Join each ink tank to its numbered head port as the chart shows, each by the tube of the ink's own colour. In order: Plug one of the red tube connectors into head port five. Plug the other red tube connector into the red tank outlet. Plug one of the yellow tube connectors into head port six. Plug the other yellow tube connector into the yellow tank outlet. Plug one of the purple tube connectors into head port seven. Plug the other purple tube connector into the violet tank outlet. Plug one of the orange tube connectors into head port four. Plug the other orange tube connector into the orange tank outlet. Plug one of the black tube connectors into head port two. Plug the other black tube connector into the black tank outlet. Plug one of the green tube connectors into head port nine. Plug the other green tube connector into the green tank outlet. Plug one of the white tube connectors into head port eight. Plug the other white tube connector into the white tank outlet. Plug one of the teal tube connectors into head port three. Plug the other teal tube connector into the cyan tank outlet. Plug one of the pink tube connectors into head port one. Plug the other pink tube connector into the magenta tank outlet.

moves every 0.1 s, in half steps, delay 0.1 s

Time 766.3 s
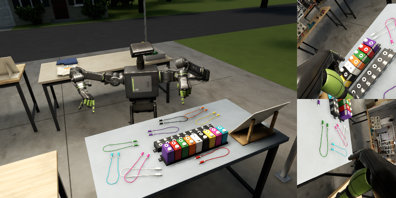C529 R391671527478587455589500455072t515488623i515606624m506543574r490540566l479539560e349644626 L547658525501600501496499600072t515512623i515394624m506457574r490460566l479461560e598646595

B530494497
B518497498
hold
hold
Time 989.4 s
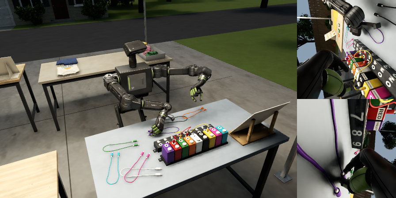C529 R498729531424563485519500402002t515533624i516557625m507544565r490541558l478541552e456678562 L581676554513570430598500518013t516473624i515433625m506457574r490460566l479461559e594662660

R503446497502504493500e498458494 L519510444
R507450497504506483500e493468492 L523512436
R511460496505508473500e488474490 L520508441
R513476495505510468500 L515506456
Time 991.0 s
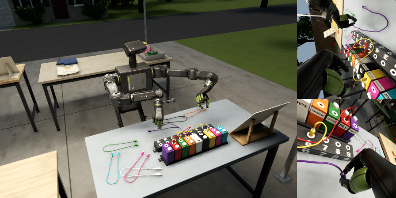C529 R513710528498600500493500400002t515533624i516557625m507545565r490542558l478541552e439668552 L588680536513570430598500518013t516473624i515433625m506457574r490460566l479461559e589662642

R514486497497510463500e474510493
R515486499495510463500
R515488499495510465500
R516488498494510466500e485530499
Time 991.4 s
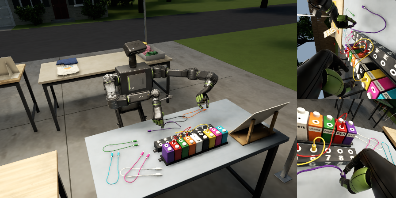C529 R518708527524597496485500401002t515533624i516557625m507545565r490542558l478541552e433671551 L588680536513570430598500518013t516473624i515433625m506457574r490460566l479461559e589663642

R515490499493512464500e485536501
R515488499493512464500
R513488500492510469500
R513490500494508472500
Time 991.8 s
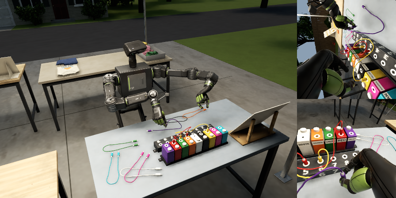C529 R523705526548587489477500403002t515533624i516557625m507545565r490542558l478541552e430677551 L588680536513570430598500518013t516473624i515433625m506457574r490460566l479461559e589662642

R506494500496504484500
hold
R496498501499500498500
hold
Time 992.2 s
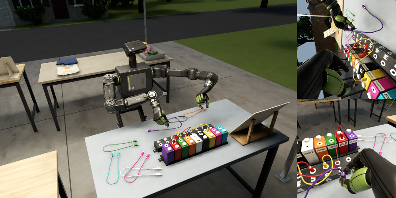C529 R525704525558580484473500404002t515533624i516557625m507545565r490542558l478541552e429680551 L588680536513570430598500518013t516473624i515433625m506457574r490460566l479461559e589662642

hold
hold
hold
L498496501
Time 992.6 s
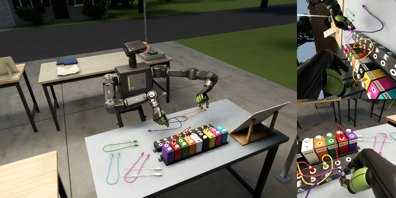C529 R525704525558580484473500404002t515533624i516557625m507545565r490542558l478541552e429680551 L588680536513570430598500518013t516473624i515433625m506457574r490460566l479461559e589662642

hold
hold
R499498503
hold
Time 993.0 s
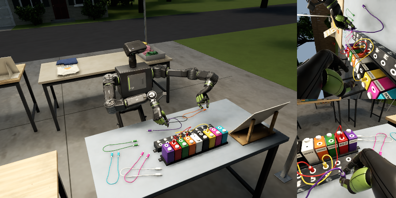C529 R525704525558580484473500404002t515533624i516557625m507545565r490542558l478541552e429680551 L588680536513570430598500518013t516473624i515433625m506457574r490460566l479461559e589662642

hold
L498496501
hold
L496496501
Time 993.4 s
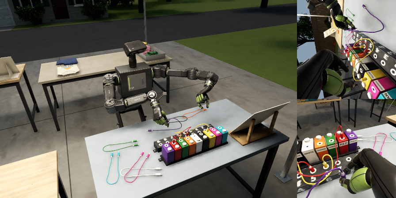C529 R525704526558580484473500404002t515533624i516557625m507545565r490542558l478541552e429680551 L588680536513570430598500518013t516473624i515433625m506457574r490460566l479461559e589662641

R500500489500502500500
R506502470499504498500
R515504454498508494500
R517506442497510493500
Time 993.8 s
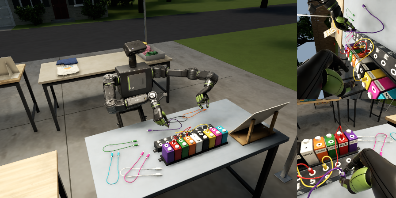C529 R526704522558579483472500404002t515533624i516557625m507545565r490542558l478541552e430680551 L588680536513570430598500518013t516473624i515433625m506457574r490460566l479461559e589662641

R519508437498510494500t501508498e524498506
R519508437498510494500t501510497i501492497m500500499r500501499e533494507
R513518450498510494500t501511497i501491497l500501499
R506538470496506495500t502512496i502489496
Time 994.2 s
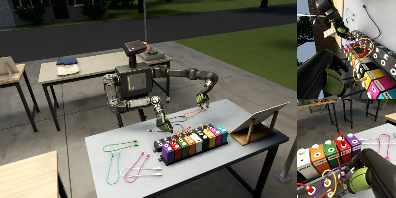C529 R531706509560577478465500406002t515534624i516557625m507545564r490542557l478541552e435680553 L588680536513570430598500518013t516473624i515433625m506457574r490460566l479461559e589662641

R511538485t502514496i502488496m500500499r500501499
R529518491499502498500t502512496i502489496
R522500496t501507498i501494498
R493490503t501506498i501493498
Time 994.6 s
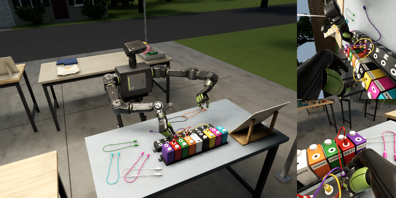C529 R536713503561575475462500407001t515535624i516557625m507545563r490543556l478542551e442683556 L588680536513570430598500518013t516473624i515433625m506457574r490460566l479461559e589662642

R474490505t500506499
R480494503m500500501r500499500
Rl501499501
Rr500499501
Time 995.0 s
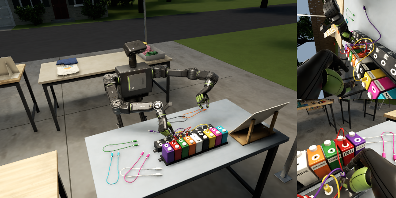C529 R533712504561575475462500408002t515534624i516557626m507545563r490543556l478542551e438684555 L588680536513570430598500518013t516473624i515433625m506457574r490460566l479461559e589662642

R499498503
R499498503
R499502503
R500504504
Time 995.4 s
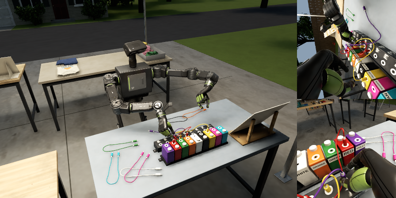C529 R533712504561575475462500408002t514534624i516557626m507545564r490542557l479541552e438684555 L589680536513570430598500518013t516473624i515433625m506457574r490460566l479461559e589662641

R499504503
R498504501
R496508501
R496506501
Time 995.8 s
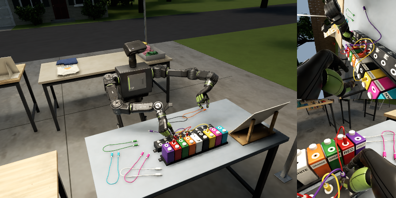C529 R533714504561575475462500408002t514534624i516557626m507545564r490542557l479541552e439684555 L588680536513570430598500518013t516473624i515433625m506457574r490460566l479461559e589662641

hold
R498502501t501508497i501491497
Rt502510497i502490497r499501499l500501499
Rt502511497i502488496m500500499
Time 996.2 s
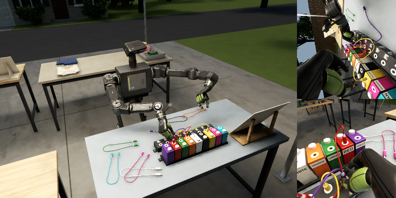C529 R533714504561575475462500408002t515534624i516557625m507545564r490542557l479541552e439685555 L588680536513570430598500518013t516473624i515433625m506457574r490460566l479461559e589662641

Rt501513496i502487495
Rt501514495i502486494
R497502503t502515495i503485494r500500499
R497504503
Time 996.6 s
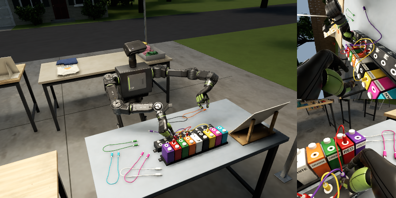C529 R533715504561575475462500408001t515534624i516556625m507545563r490543556l478542551e439685555 L588680536513570430598500518013t516473624i515433625m506457574r490460566l479461559e589662641

R496506501
R496504501
hold
hold
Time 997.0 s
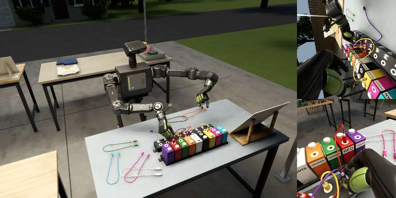C529 R533715504561575475462500408001t515534624i518556625m507545563r490543556l478542551e438685555 L588680536513570430598500518013t516473624i515433625m506457574r490460566l479461559e589662641

R496506501t502519493i502482492
R496512501t503528488i504473487e502498499
R497514503t504530486i504471484
R499514503t504530486
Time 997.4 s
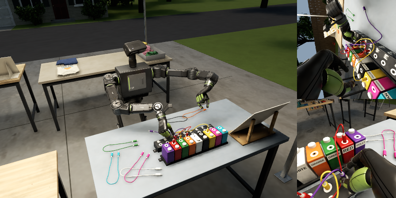C529 R533716505561575475462500408001t515535624i518556625m507545563r490543556l478542551e438685555 L588680536513570430598500518013t516473624i515433625m506457574r490460566l479461559e589662641

R499518503i505470484
R499520503
hold
hold
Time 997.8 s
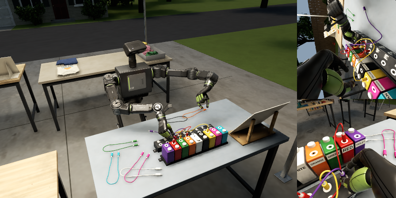C529 R533716504562574474462499408000t515535624i517556625m507545563r490543556l478542551e438685555 L588680536513570430598500518013t516473624i515433625m506457574r490460566l479461559e589662641

R499520503
R499522503
hold
hold
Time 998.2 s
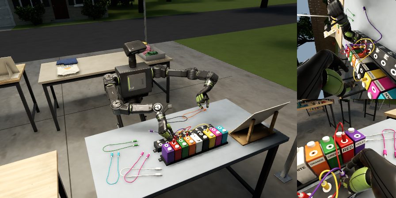C529 R533717504562574474462499408000t516535624i517556625m507545563r490543556l478542551e438686555 L588680536513570430598500518013t516473624i515433625m506457574r490460566l479461559e589662641

hold
R501520502
R498520501
hold
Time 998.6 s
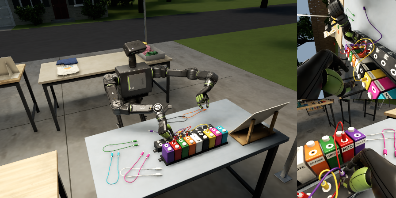C529 R533717504562574474462500408000t516535624i517556625m507545563r490543556l478542551e438686555 L588680536513570430598500518013t516473624i515433625m506457574r490460566l479461559e589662641

R497514503
hold
hold
hold
R499506503
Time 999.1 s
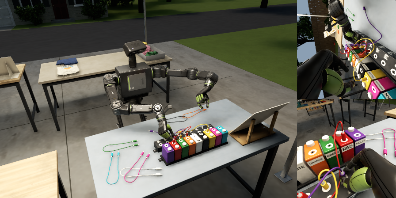C529 R533717504562574474462500408000t516536624i517556625m507545563r490543556l478542551e438686555 L588680536513570430598500518013t516473624i515433625m506457574r490460566l479461559e589662641

R499498503
R500496504
hold
hold
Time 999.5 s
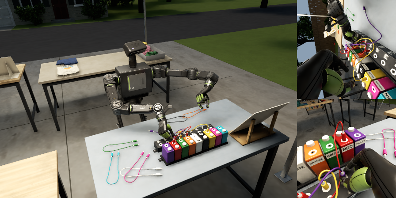C529 R533717504561575475462500408000t515536624i517556625m507545563r490543556l478542551e438686555 L588680536513570430598500518013t516473624i515433625m506457574r490460566l479461559e589662641

R499498503t503522491i504476488
Rt501508498i501491497
Rt500499500i500501500
Rt500497500i500503500
Rt500495500i500504500
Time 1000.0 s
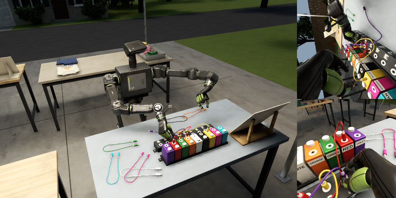C529 R533717504561575475462500408002t515534624i516559626m507545563r490543556l478542551e438686555 L588680536513570430598500518013t516473624i515433625m506457574r490460566l479461559e589662642

Rt500492500i499508499m500501503r500498504l500498504
Rt500495500i499508499m500499504r500499504l500499503
Ri499505500m499499508r500498507l501498505
Ri499501500m499500506l500500503
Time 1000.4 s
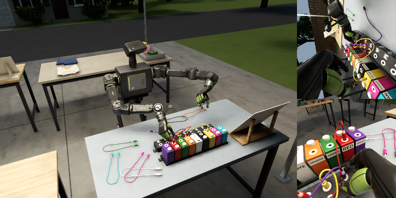C529 R533717505561575475462500408013t515527624i516567625m507544566r490541560l478540554e438686555 L588680536513570430598500519013t516473624i515433625m506457574r490460566l479461559e589662641

Rt500500501r500499505l500500503
Rm500500502r500500502l500500502
Ri500499500m500500502r500500502
R494496502l501500501
R485486506500498500500m500500502l501500501
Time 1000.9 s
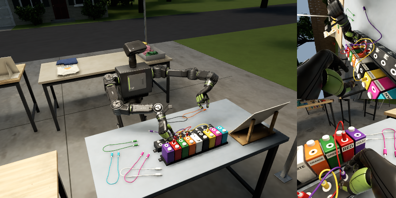C529 R533717504561575475462500408013t515527625i515567625m506544572r490540565l478540558e438686555 L588680536513570430598500518013t516473624i515433625m506457574r490460566l479461559e589662641

R473474512501494502500
R465462522503492507500
R464456531505490513500l500499501
R468454540507486523500e482460487
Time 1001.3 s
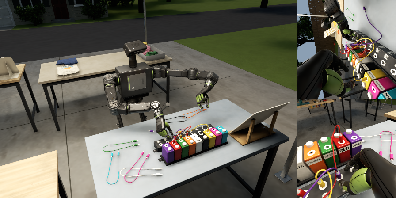C529 R528713507560577478465500406013t515528625i515567625m506544574r490540566l479540559e433684553 L588680536513570430598500518013t516473624i515433625m506457574r490460566l479461559e589662641

R474460544509484531500e498450490
R477468541510486533500
R476476537509486535500
R475486529509486535500
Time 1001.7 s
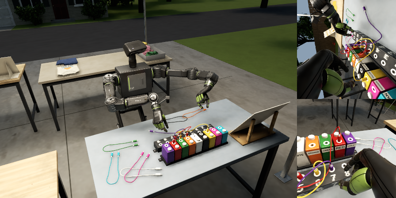C529 R522705516545588488475500403013t515527625i515567625m506544574r490540566l478539560e431675551 L588680536513570430598500518013t516473624i515433625m506457574r490460566l479461559e589662641

R475496524507488536500
R474500523507488536500
R474500523505488537500
R474500521503488537500
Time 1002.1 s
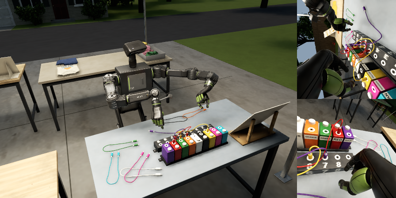C529 R516704522521598497485500401013t515527625i515567625m506544574r490540566l478539560e434669551 L588680536513570430598500518013t516473624i515433625m506457574r490460566l479461559e589662641

R474500523503488535500
R474500523503488535500
R475502524503488535500e522468509 Le499500498
R475504524503488535500e522454509
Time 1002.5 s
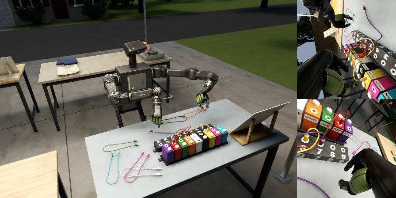C529 R510705527494600500494499400013t515527625i515567625m506544574r490540566l478539560e438665552 L588680536513570430598500518013t516473624i515433625m506457574r490460566l479461559e589662641

R474502523501488536500e524446512
R474502523499488537500e527450515
R474504523498488535500e530462517
R475502524498488535500e530464518
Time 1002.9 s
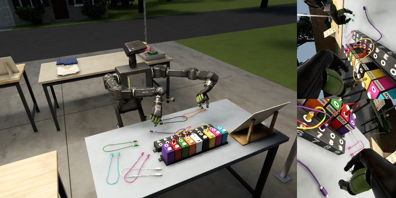C529 R504706532467594499503500400013t515527625i515567625m506544574r490540566l478539560e443655554 L588680536513570430598500518013t516473624i515433625m506457574r490460566l479461559e589662642

R473504525498488535500e531466520
R473504525496488536500e531476520
R473508525496490534500e526506512
R478522521496490529500e520534503
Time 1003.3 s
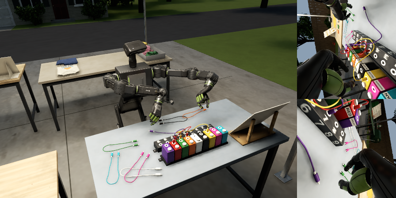C529 R498707537443582493512500401013t515527625i515567625m506544574r490540566l478539560e448648558 L588680536513570430598500518013t516473624i515433625m506457574r490460566l479461559e589662641

R482540515496492523500e515550499
R489552511e512558498
R495550504500498504500e507558497
R496530501e506534500
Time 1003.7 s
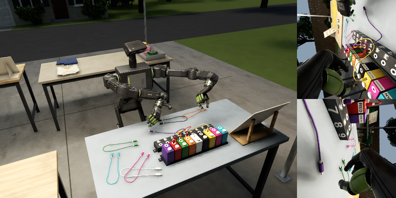C529 R494715540431571487518500402013t515527625i515567625m506544574r490540566l478539560e451657558 L588680536513570430598500518013t516473624i515433625m506457574r490460566l479461559e589662641

hold
hold
hold
R500498500499508498500
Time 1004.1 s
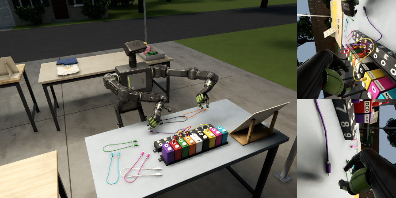C529 R494719540430570487518500402013t515527625i515567625m506544574r490540566l478539560e452661558 L588680536513570430598500518013t516473624i515433625m506457574r490460566l479461559e589662642

R504498499499516498500e519496512
R507498497500524500500e531488520
R508496499500528500500e539492524
R508496499500528500500e537496524 L496496501500500500500
